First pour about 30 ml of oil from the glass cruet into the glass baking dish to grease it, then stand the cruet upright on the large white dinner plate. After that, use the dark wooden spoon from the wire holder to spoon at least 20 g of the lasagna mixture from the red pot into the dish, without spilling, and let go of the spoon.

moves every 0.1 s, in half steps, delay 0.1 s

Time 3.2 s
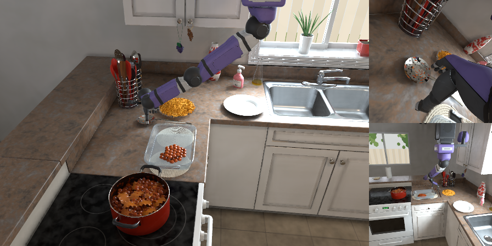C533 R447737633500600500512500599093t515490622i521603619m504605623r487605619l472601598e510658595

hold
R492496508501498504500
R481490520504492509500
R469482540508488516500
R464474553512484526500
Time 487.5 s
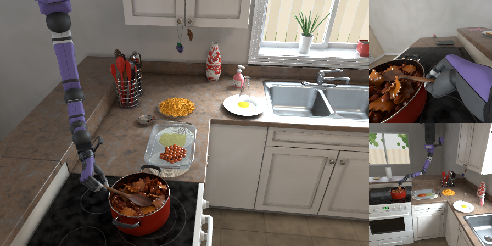C533 R417722477565572475473491404004t516539621i522560622m505553623r487553619l472555607e360684595

hold
hold
hold
hold
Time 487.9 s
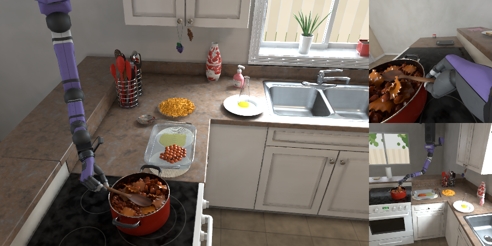C533 R417722477565572475473491404004t516539621i522560622m505553623r487553619l472555607e360684595

hold
hold
hold
hold
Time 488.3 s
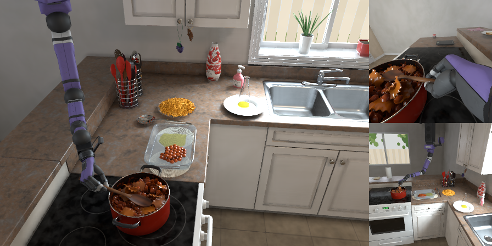C533 R417722477565572475473491404004t516539621i522560622m505553623r487553619l472555607e360684595

hold
Rt502521490m500490495
hold
hold
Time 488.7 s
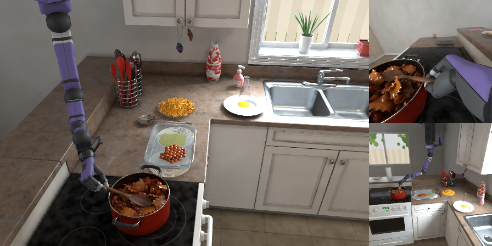C533 R417722477565572475473491404004t516538621i522560622m505553623r487553619l472555607e360684595

hold
hold
hold
hold
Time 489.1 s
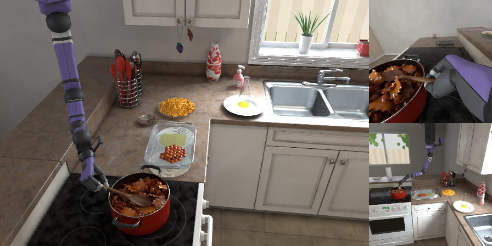C533 R417722477565572475473491404003t516538621i522560622m505553623r487553619l472555607e360684595

hold
hold
Rr501497498l503498499
Rl504496499
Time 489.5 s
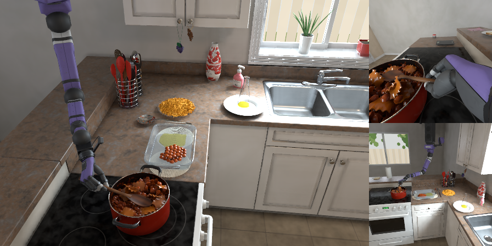C533 R417722477565572475473491404003t516538621i522560622m505553623r487553619l472555607e360684595

Rr501497498l503495498
Rr500497497l502495498
Rr500497497
Rr500497497l502496498
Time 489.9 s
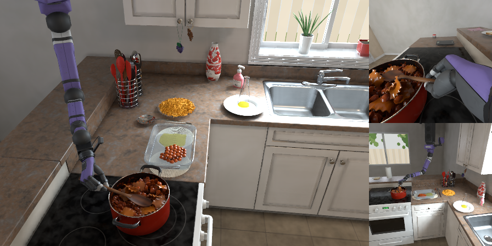C533 R417722477565572475473491404003t516538621i522560622m505553623r488549617l476550605e360684595

Rl502496498
hold
hold
hold
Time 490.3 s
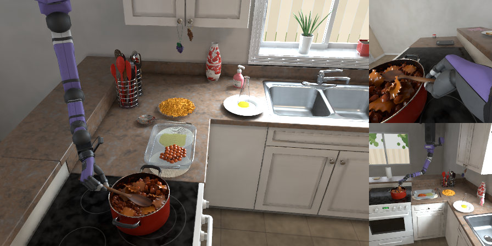C533 R417722477565572475473491404003t516538621i522560622m505553623r488546614l478545603e360684595

hold
hold
hold
hold
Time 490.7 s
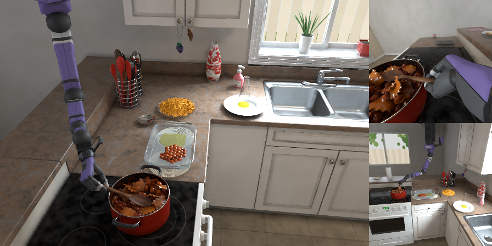C533 R417722477565572475473491404003t516538621i522560622m505553623r488546614l478545603e360684595

hold
hold
hold
hold
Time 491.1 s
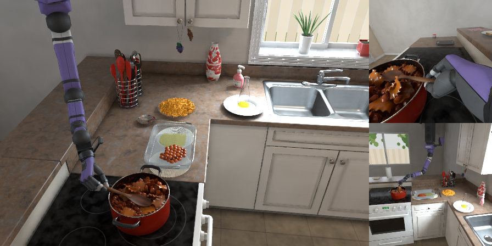C533 R417722477565572475473491404003t516538621i522560622m505553623r488546614l478545603e360684595

hold
hold
hold
hold
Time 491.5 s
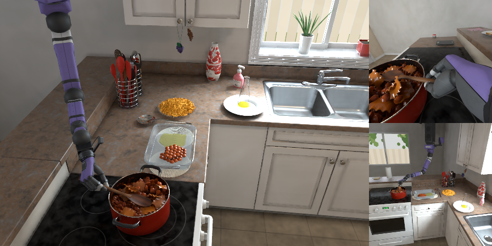C533 R417722477565572475473491404003t516538621i522560622m505553623r488546614l478545603e360684595

hold
hold
hold
hold
